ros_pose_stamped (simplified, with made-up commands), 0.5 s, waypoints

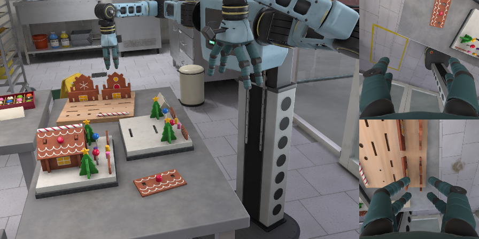R 336 -472 159, -1 1 -100, -48 -88 -1, 34, tips 18 -25 132, 19 25 131, -19 24 131, -19 -24 131. L 358 326 301, 0 0 -100, 0 -100 0, 112, tips 19 66 131, 19 -66 131, -19 -66 131, -19 66 131. Base. Camera 916 945 563, -49 -77 -41, -83 56 -4
right_pose: {position: {x: 0.3358, y: -0.4718, z: 0.1587}, orientation: {x: -0.969, y: 0.245, z: 0.005, w: 0.005}}
right_gripper: {position: 0.0341}
right_thumb: {thumb_x: 0.0184, thumb_y: -0.0248, thumb_z: 0.1316}
right_index: {index_x: 0.0186, index_y: 0.0254, index_z: 0.1314}
right_middle: {middle_x: -0.0186, middle_y: 0.0245, middle_z: 0.1309}
right_ring: {ring_x: -0.0186, ring_y: -0.0245, ring_z: 0.1313}
left_pose: {position: {x: 0.3579, y: 0.3264, z: 0.3009}, orientation: {x: -1.000, y: 0.000, z: 0.000, w: 0.001}}
left_gripper: {position: 0.1117}
left_thumb: {thumb_x: 0.0186, thumb_y: 0.0661, thumb_z: 0.1310}
left_index: {index_x: 0.0186, index_y: -0.0661, index_z: 0.1310}
left_middle: {middle_x: -0.0186, middle_y: -0.0661, middle_z: 0.1310}
left_ring: {ring_x: -0.0186, ring_y: 0.0661, ring_z: 0.1310}
base: {forward: 0.0000, left: 0.0000, turn_left: 0.000}

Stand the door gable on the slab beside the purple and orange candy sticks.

right_pose: {position: {x: 0.3356, y: -0.4760, z: 0.1465}, orientation: {x: -0.970, y: 0.245, z: 0.002, w: 0.000}}
right_thumb: {thumb_x: 0.0184, thumb_y: -0.0249, thumb_z: 0.1315}
right_index: {index_x: 0.0186, index_y: 0.0256, index_z: 0.1313}
right_middle: {middle_x: -0.0186, middle_y: 0.0246, middle_z: 0.1309}
right_ring: {ring_x: -0.0186, ring_y: -0.0248, ring_z: 0.1313}
left_pose: {position: {x: 0.3580, y: 0.3268, z: 0.3008}, orientation: {x: -1.000, y: 0.000, z: 0.000, w: 0.000}}
base: {forward: 0.0000, left: 0.0001, turn_left: 0.000}
